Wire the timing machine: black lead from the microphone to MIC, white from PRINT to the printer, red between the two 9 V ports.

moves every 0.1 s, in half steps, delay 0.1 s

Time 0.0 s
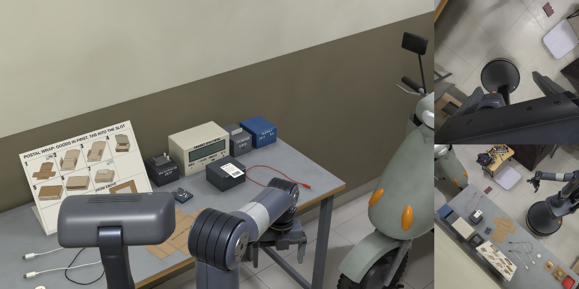C532 R541747502501600499599499512110e502660433

hold
B503499500
B510497500
B520494500
B529492500
B538489500
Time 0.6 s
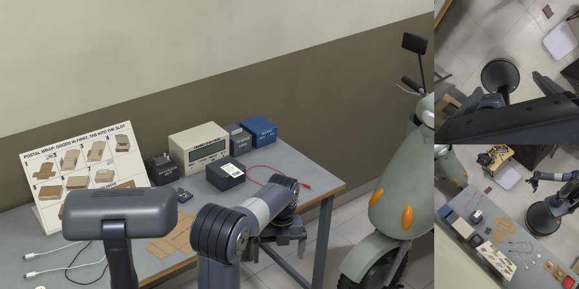C532 R542747508501600500599499512110e503660438

B546487501
B552485501
B558483500
B563482500
B564482501
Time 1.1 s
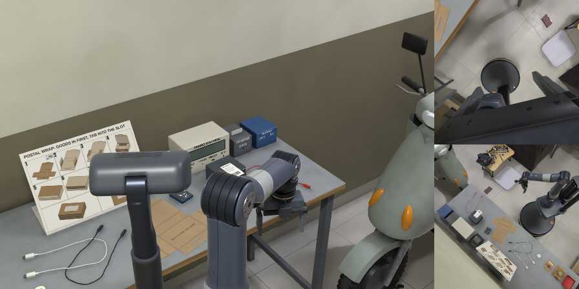C532 R546747537501600500599499512110e507660464

B565481501
B565481501
B561482500
B558483500
B552485500
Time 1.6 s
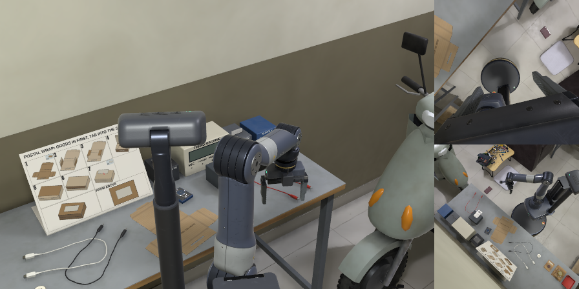C532 R552748573501600499599499512110e513660500

B545487501
B538489501
B529492500
B519495500
B509498500
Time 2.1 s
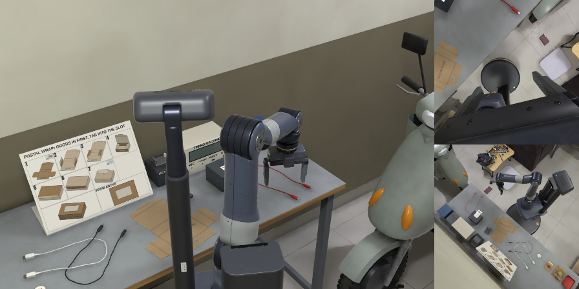C532 R555748595501600499599499512110e517660524

hold
hold
hold
hold
R496500499
R485502499501502502495
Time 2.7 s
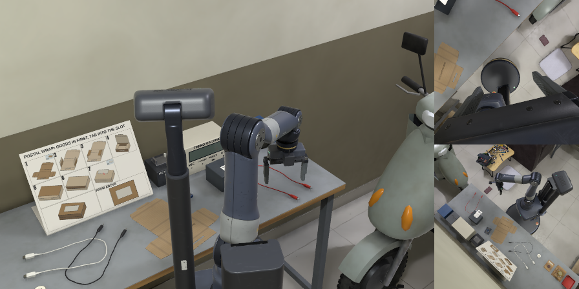C532 R555747596501600499599499512110e517660526

R463506499503504501500
R438512499504504501492
R415514501505506502500
R403516502507508502494
R396518500507510502500
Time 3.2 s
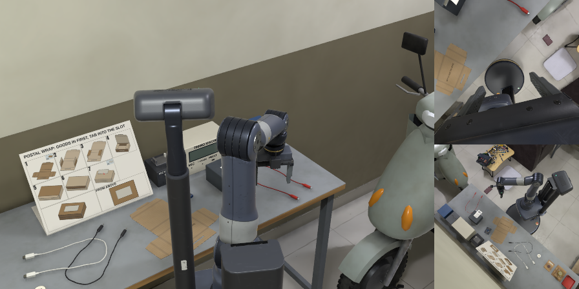C532 R542750596500600502600500509099e514660521

R391520499507510502494
R394520501507510502500
R394520501507510502494
R394518501507510502500
R394518501507508502494
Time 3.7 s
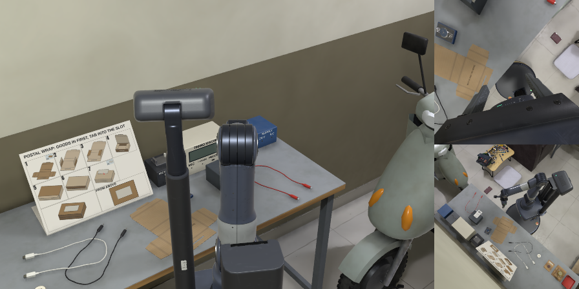C532 R513755596501600509600499499081e514660515

R394518501507508502500
R394520501507510502493
R394520501507510502500
R394520501507508502494
R394520501509508501500
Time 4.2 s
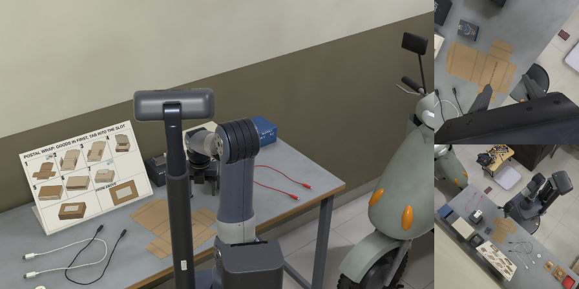C532 R484760597502599516600499491068e513660521

R393518503509510501494
R394518503507510502500
R394520503506508500494
R394520503506508500500
R394518501506510500494
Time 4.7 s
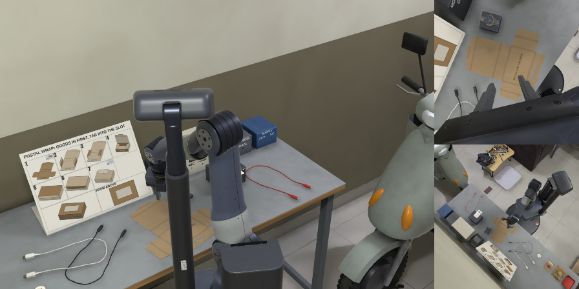C532 R455766597505597523598499482050e501662533

R396518500506510500500
R396520502508508499494
R396522502509508501500
R400522500506508500495
R404524501506508500500
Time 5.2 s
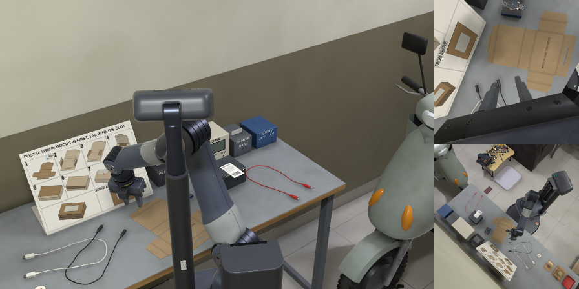C532 R426771598508595529596500474038e480669541

R411528501506508500500
R417536501506508500500
R423544500506508500500
R436550500506506498500
R447550500506506498503
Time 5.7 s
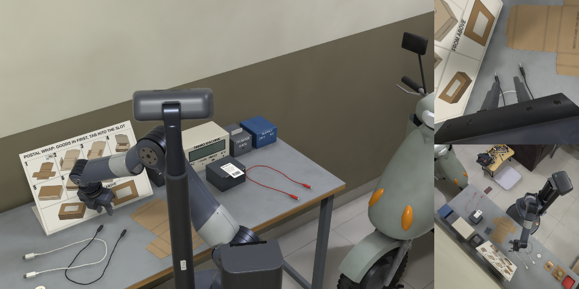C532 R402781598512593533594500466033e460682546

R466538500
R480524499503502501495
R493510498
hold
hold
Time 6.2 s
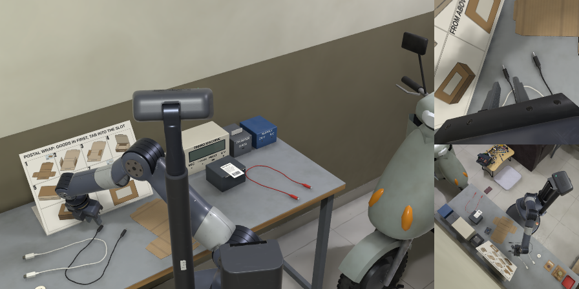C532 R393790598515592536593500463030e450691547

hold
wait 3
R503496501
hold
R504498499
hold
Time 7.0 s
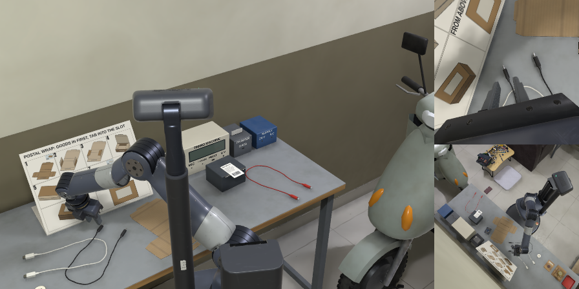C532 R393790598514592536593500463030e451691547

R502498499
hold
R503506503500498500500
R505514509500496500500
R509528520500490500500
R512538526500488500500
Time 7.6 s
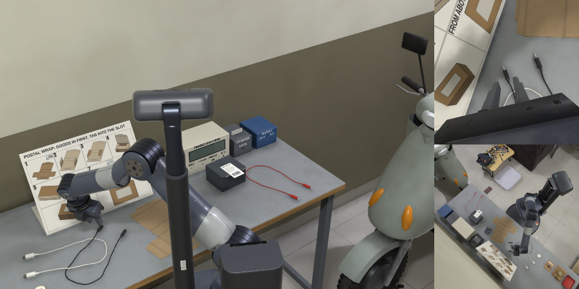C532 R393792600514592536594500465030e450692548

R511542519500490500500
R506538511
R503528503501498502500
R503518501
R502508499
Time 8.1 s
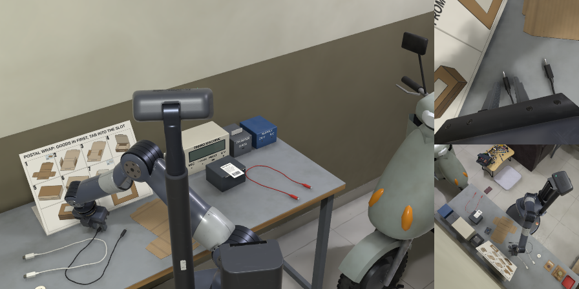C532 R395802603511592537596500471030e449695552

R502502499
hold
R502498499500500500470
hold
hold
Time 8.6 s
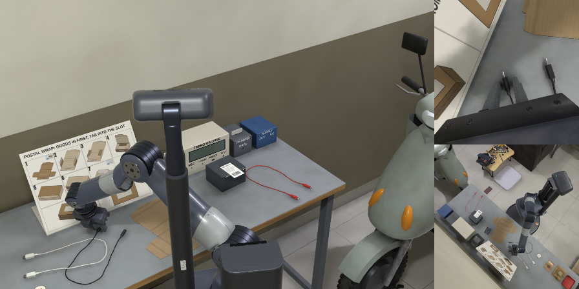C532 R395803603511592537596500471023e448696552

hold
hold
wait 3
R502486499
R504472501
R516456509500498500500
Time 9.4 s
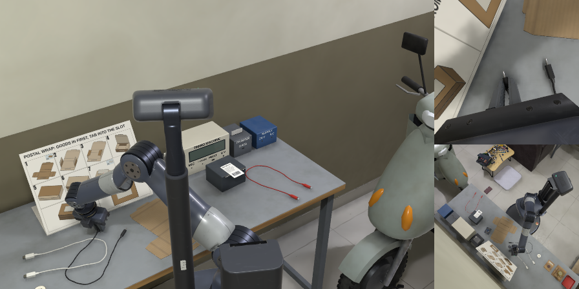C532 R395803603511592537596500471011e448696552

R532444518500494500500
R544432527500492500500
R552430530500492500500
R559430534500490500500
R564426536502490499500
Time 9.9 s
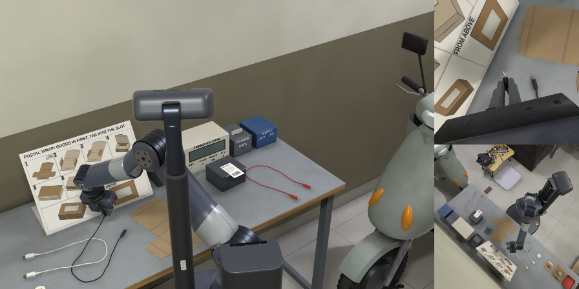C532 R403787609509592537597500476011e459685551

R565426538502490499500
R568428541500490500500
R571430542500488500500
R571430542502488499500
R573432542502490499500
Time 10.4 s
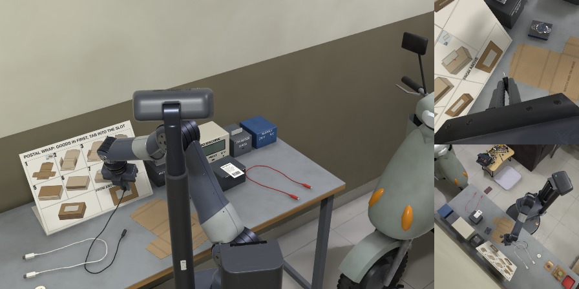C532 R421767619504592538599501487011e477673550

R573436543500490500500
R576438545499488498500
R576438545501488497500
R576440545502490499500
R579440546500490500500
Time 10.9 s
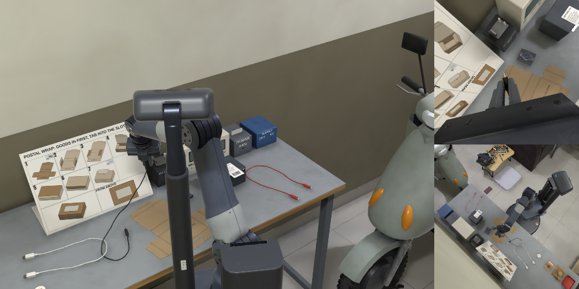C532 R441750631501592539600500498011e491667547

R576440545500490500500
R579440546502488499500
R578442544502488499500
R577442546501490502500
R577442546500490500500
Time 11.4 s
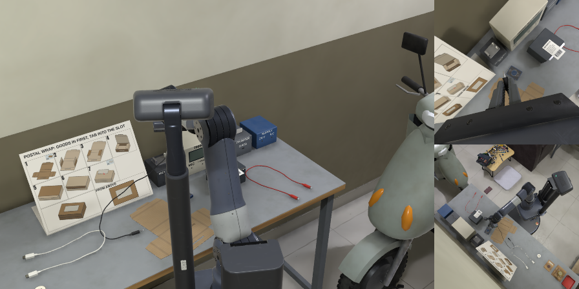C532 R462734644497592539600500508011e501665546

R579442546502488499500
R576442545502488499500
R578440544502490499500
R576442545500490500500
R576442545500488500500
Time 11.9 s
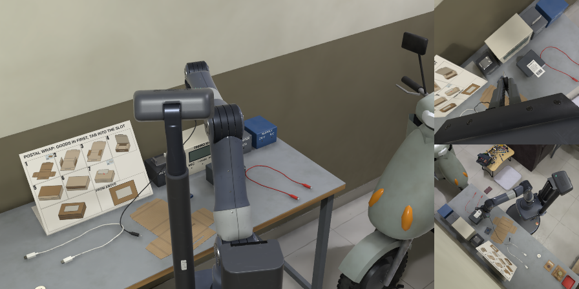C532 R483718656492592539598500519011e506666551

R579442546502488499500
R576444545502490499500
R570446540502490499500
R560454536500492500500
R545466524500494500500
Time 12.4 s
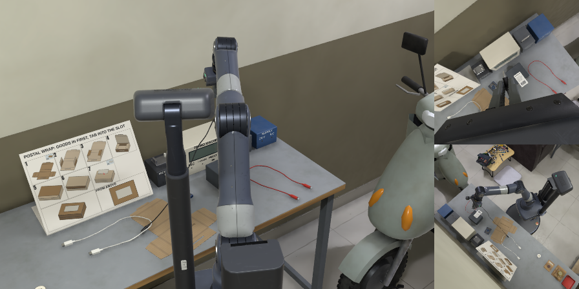C532 R501704667489592538596500528011e512671564

R526482514502496499500
R512490504
hold
hold
hold
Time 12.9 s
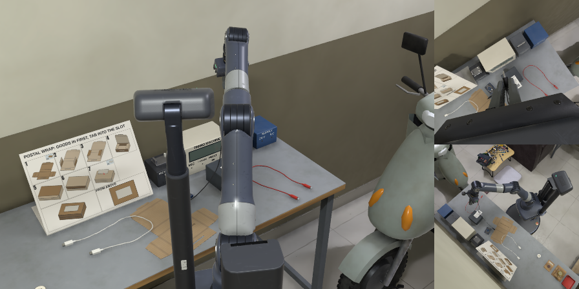C532 R510698672487591538595500532011e515676571

hold
hold
hold
R501498496
hold
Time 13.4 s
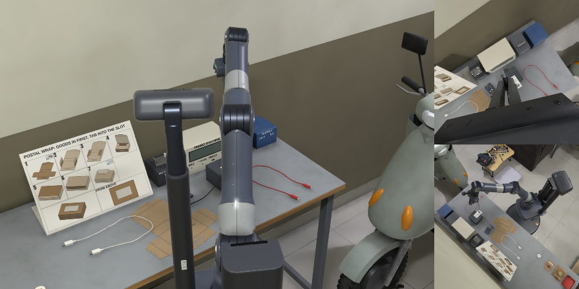C532 R510698672487591538595500532011e515676571

hold
hold
R499504498
R497512497500498500500
R490532497500496500500
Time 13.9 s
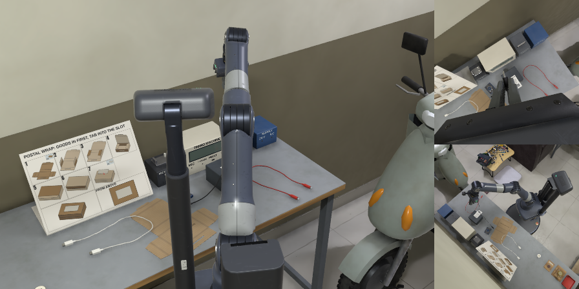C532 R510699672487591538595500532011e515675571

R482556496501494502500
R475576496501492502500
R471590496500488500500
R469598496500488500500
R471600496500488500500
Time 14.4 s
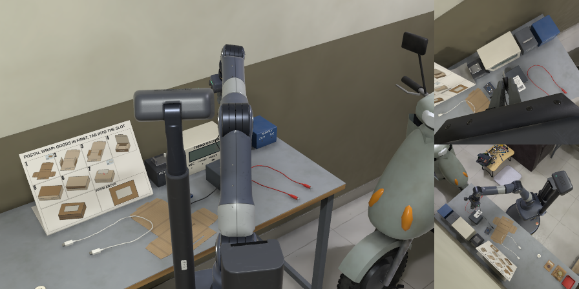C532 R505713672485591538593500537011e513672566

R471600496500488500500
R470600498500488500500
R472598500500490500500
R475594503500492500500
R477592506500492500500
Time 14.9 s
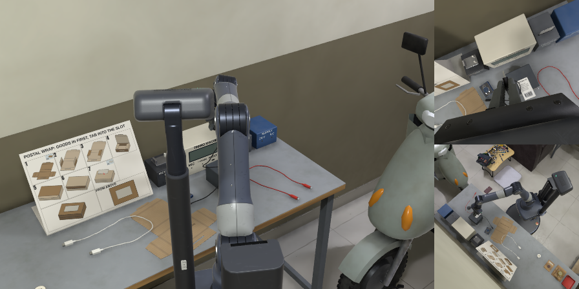C532 R496741672481592535588500548011e511674568

R480590509500492500500
R483586513500494500500
R487582517501496502500
R490580521501496502500
R493572522
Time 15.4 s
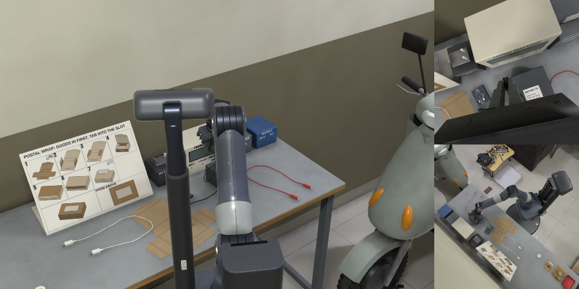C532 R490768675478592533584501554011e509681578

R494552517502498499500
R497530510
R499514503
R500504500
hold
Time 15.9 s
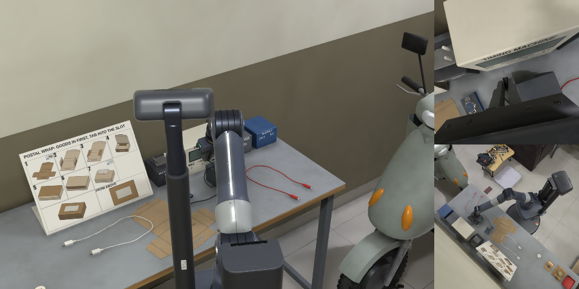C532 R489781679477592533583500555011e508688585

hold
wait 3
R499502498
R495508498
R486518497
R481526494
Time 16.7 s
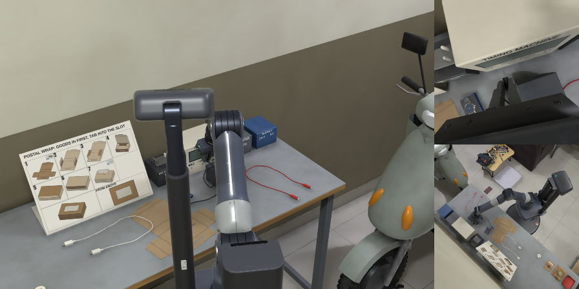C532 R488783680477591534583500555011e508688585

R477532496
R475534494
R466548493499498503500
R469544496
R481526494
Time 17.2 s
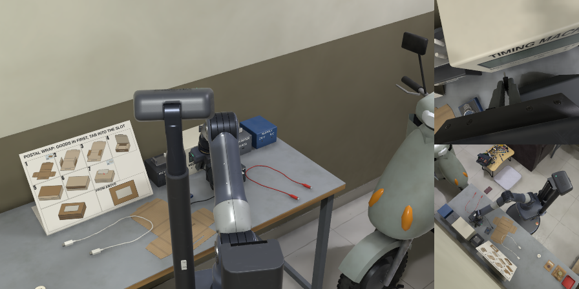C532 R481792679477591533583500556011e504692588

R485518495
R492510496
R497502499
hold
hold
hold
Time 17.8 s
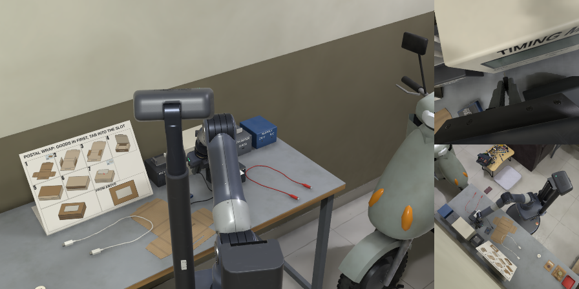C532 R478796678477591534583500556011e502694590

R501504497
R502512495
R504520494
R504526494
R505524492
R507516489
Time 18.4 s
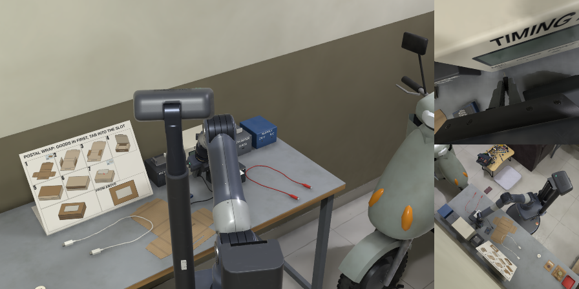C532 R478800678477591534583500556011e502695591

R507508491
R505508492
R505508492
hold
R504504492
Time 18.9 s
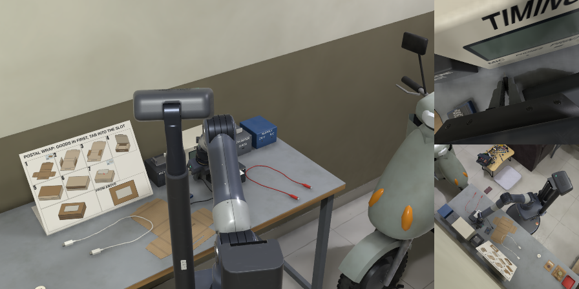C532 R479802677478591534583499556011e502696591

R504500494
R502490495
R501480497
R500474500
R500478500
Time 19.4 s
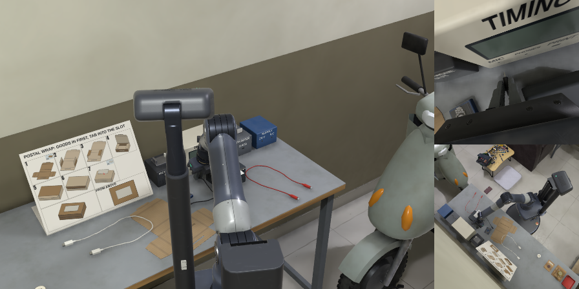C532 R479800676477591534583500556011e503694590

R500486500
R501492497
R501496497
hold
hold
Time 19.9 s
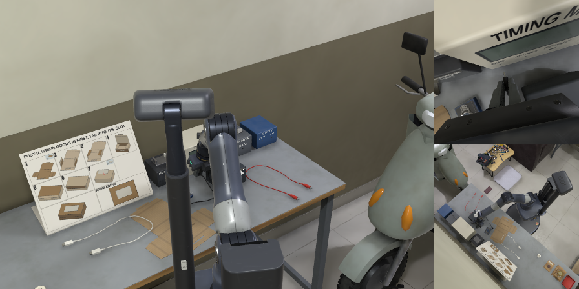C532 R479797676477591534583500556011e503693589

R501504497500500500509
R501512497
R501520497
R503522497
R504518494
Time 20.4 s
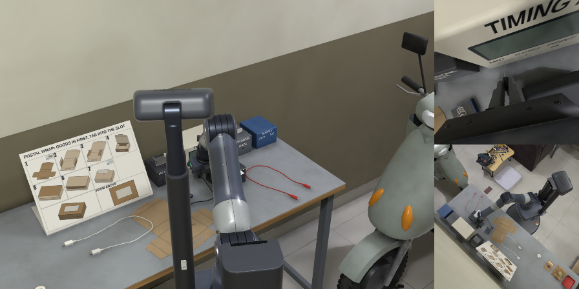C532 R479801676477591533583500556012e503694590

R505510492
R505508492500500500500
R504508492
hold
hold
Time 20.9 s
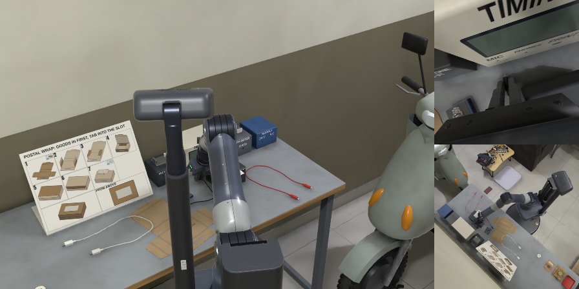C532 R480802676478592534583499556012e502695591

hold
R501498496
R496488495
R484486491
R473490484
R467496480
R466498478
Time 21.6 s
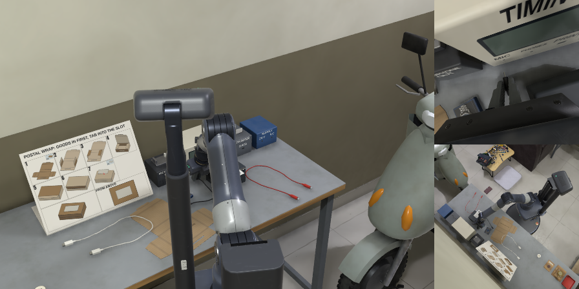C532 R477801674477591534583500556012e501693589

R474504482
R487508488
R498510490
R504508492
R503506497
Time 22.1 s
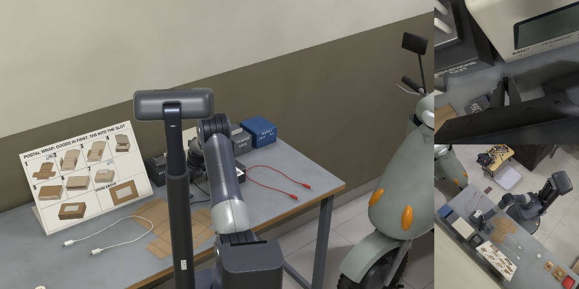C532 R471802670477591534583500556012e498693588

R503504497
hold
R501502497
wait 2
R503502497498500501509
hold
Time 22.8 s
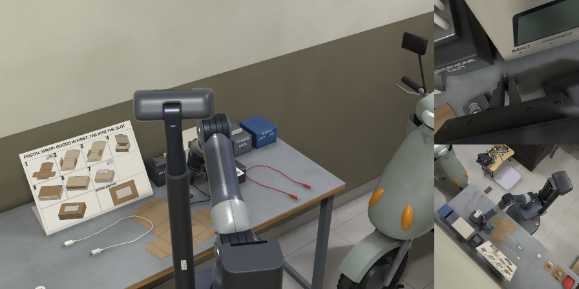C532 R471803670477591534583500556012e498693588

R502504495
hold
hold
R501500497500500500490
R501496497
R502492499501500502500
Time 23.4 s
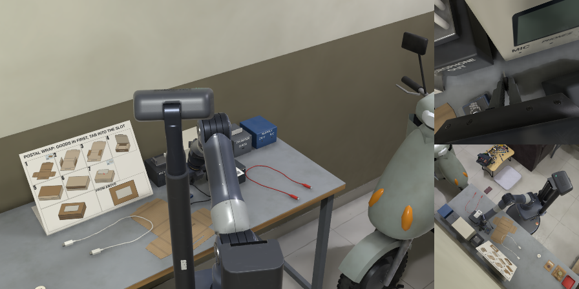C532 R471803669477591534583500556011e498692588

R503486503503500503500
R507476508506500504500
R512468515508500505500
R520472525511500507500
R526482531511500507500
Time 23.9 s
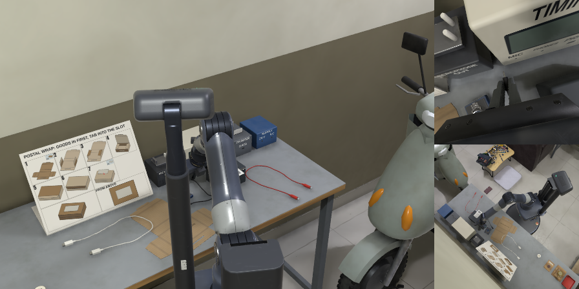C532 R473798672474588538583500556011e500691587

R526492529508500505500
R518496521506500504500
R511496513505500502500
hold
hold
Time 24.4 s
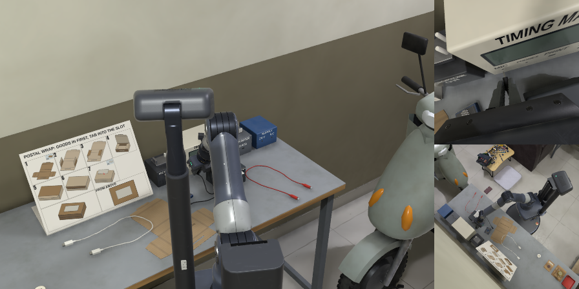C532 R478796678470585544583500556011e504692588

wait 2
R500498500
R499498503
R497498503498500501500
R497498503
R497498503500500500500
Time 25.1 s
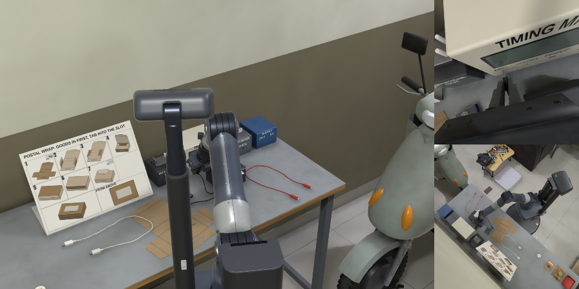C532 R477796679470585543583500556011e504692589

R497498503
hold
hold
R500498500
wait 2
R497498503
R494498507
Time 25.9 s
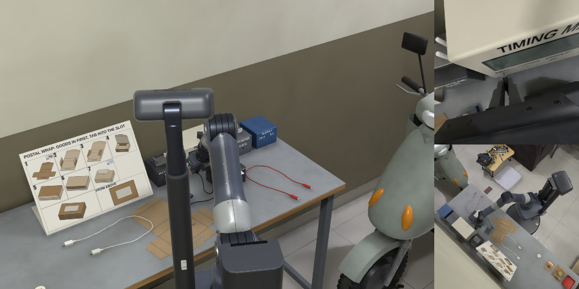C532 R477796680470585543583500556011e503693589

R493498509
R493498511
R491498512
R492498514
R493498511
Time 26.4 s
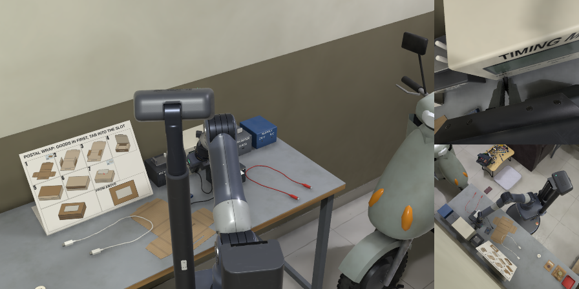C532 R476796681471586543583500556011e503694590

hold
hold
R498498501
R503498497
R502498495
hold
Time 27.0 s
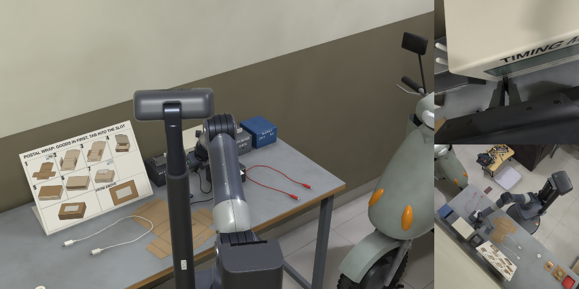C532 R475796682471585543583500556011e502694590

hold
R501498497500500500517
hold
hold
hold
hold
